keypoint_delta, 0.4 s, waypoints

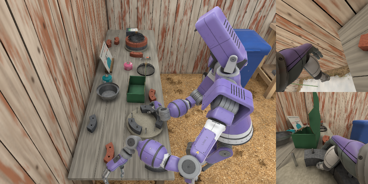R 92 1058 986, -53 79 32, 28 -19 94, 39, tips 13 18 124, 20 73 125, 4 72 125, -13 69 121. L -118 1005 448, -1 91 -41, 92 16 35, 69, tips 15 -5 124, 21 -89 126, 4 -89 125, -12 -89 122. Base. Camera 1109, 0 67 74, 100 -1 0

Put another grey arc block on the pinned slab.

R499506500505496514497502487t501511497i500494499m500497500r501498500 L500500500504501502496499498t500500500i500500500m500500500r500500500 B500500500
